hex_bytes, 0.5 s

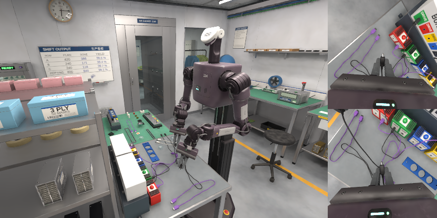R 70 617 916, -20 93 -29, -92 -7 40, 12. L 86 617 702, -33 93 -15, -90 -26 36, 12. Base. Camera 790, -1 36 93, 100 2 0

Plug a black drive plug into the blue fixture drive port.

93A9DC8997C87B1B2BFEE80999287B81F7E09A1FFF800800800
